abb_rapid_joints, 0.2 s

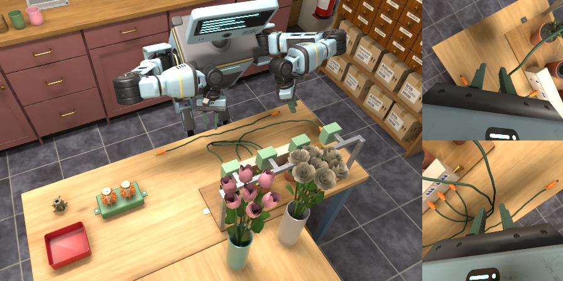R joints 150 37 -94 130 -85 95 -67, 421 -150 146, 35 -14 -93, -38 -93 0, 30. L joints 148 40 -96 123 -86 106 -49, 449 216 152, 26 34 -90, 79 -61 0, 30. Torso joints 344. Base. Camera 1289 -518 1172, -59 25 -76, 37 93 2
T_ROB_R: MoveAbsJ [149.5,36.9,-93.9,129.6,-84.8,94.9,-66.9], vmax, fine, tool0;
T_ROB_R: g_MoveTo 29.9;
T_ROB_L: MoveAbsJ [147.7,40.5,-95.5,122.9,-85.8,106.3,-49.2], vmax, fine, tool0;
T_ROB_L: g_MoveTo 30.0;
Set_torso [343.6];
Set_base [0.0,0.0,0.0];

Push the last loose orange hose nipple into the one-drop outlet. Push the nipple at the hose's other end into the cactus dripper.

T_ROB_R: MoveAbsJ [150.1,40.9,-95.1,132.1,-82.8,97.1,-59.4], vmax, fine, tool0;
T_ROB_L: MoveAbsJ [148.3,39.1,-98.3,126.7,-82.2,106.2,-34.7], vmax, fine, tool0;
Set_torso [342.1];
Set_base [0.1,0.0,0.0];
